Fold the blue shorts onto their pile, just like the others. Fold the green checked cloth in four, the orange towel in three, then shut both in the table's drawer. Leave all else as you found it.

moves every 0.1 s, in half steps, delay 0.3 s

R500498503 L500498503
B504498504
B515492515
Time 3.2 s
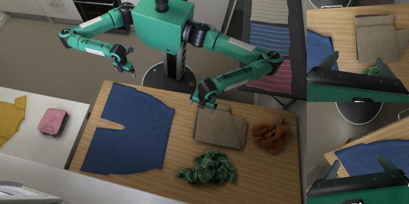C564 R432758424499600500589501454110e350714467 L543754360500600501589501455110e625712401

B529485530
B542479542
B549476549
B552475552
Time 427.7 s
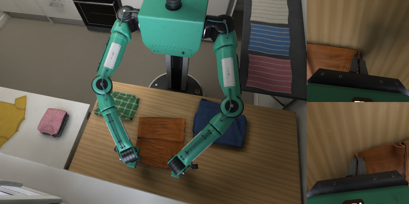C564 R447799299501600507522493597005e415709376 L507801287502600508477508403003e570713342

R498478477480490502500 L502476503494492502500
R498480480480490502500 L504476502493494500500
R499482481482492503500 L502480503493494500500
R501486487486494501500 L501484502494494502500
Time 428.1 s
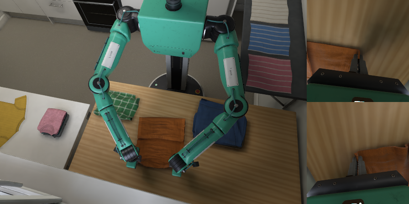C564 R446797295499600495517505598004e412706376 L508798287501600504482504402003e574711342

R500490493490496500500 L501490502
R498494497493498500500 L501494502498498501500
hold
hold
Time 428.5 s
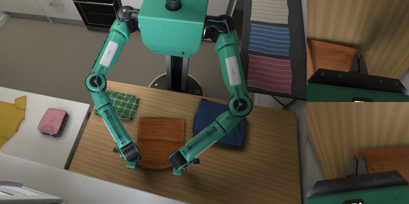C564 R446794291499599484512516598004e409704377 L508795287500600500486500401003e578709342

hold
R500490507500498500500 L500488507499498498500
R501480512 L501478512
R502466516498498501500e490478500 L502468516497496500500
R502460523500498503500e485470503 L504462522496494501500
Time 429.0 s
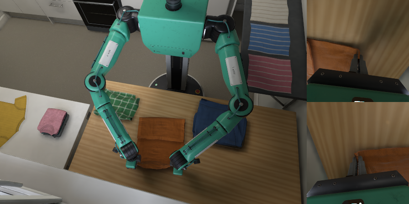C564 R446794290499598483512518598004e408703377 L508794287500600500487500401003e579709342

R503454528501496502500e480468507 L504456529
R503454532e477470509 L503454532496496501500
R505454534e477472509 L503456532493498500500
R504456536e477470512 L504458536493498500500e526472501
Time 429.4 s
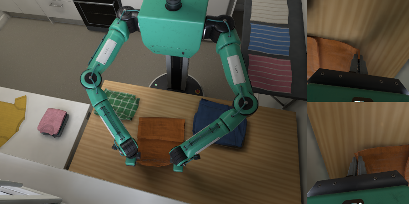C564 R446787294498598483510518598004e405698378 L509788291500600498490498401003e582705342

R505458538 L505458538491500501500e523472501
R504460539 L506460540490500500500
R505466541 L506466543488500501500
R505470545 L504470544488498501500
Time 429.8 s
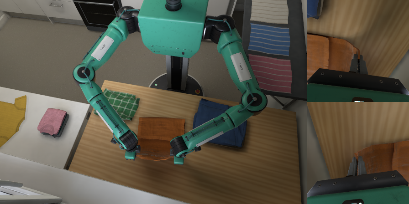C564 R447778301498599483509517598004e398690381 L509779298500600493491493401003e589699342

R507474547497498500500 L505474545487498502500
R506478550496498501500 L506480550487500502500
R506482553493498500500 L507484551488500501500
R509484553490498500500e475480520 L507486551487500499500e515488504
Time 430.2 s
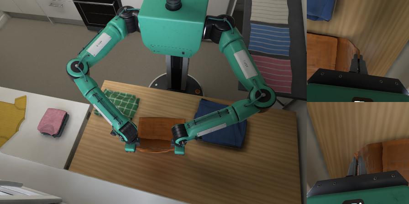C564 R448771309498598483509517598004e393684384 L510772306499599485491485402003e596694343

R507488551487498499500e477480519 L507488551487500499500e513488501
R507490551486500501500 L506490553488500501500
R507496554488500501500 L509496553488498501500
R507500554488500501500 L509502553488500501500
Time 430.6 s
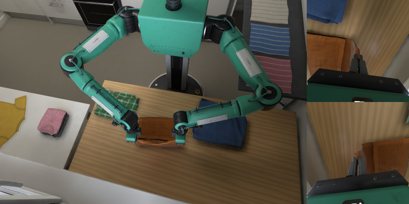C564 R450768320498597477508523597004e386680389 L512769317498597475491475403003e601692345

R506506553488498501500 L507508551488500501500
R506512553490498503500 L506512553490500500500
R507516551491500501500e489508508 L506516550491500501500
R508518549490500500500e489510508 L506520550491500501500
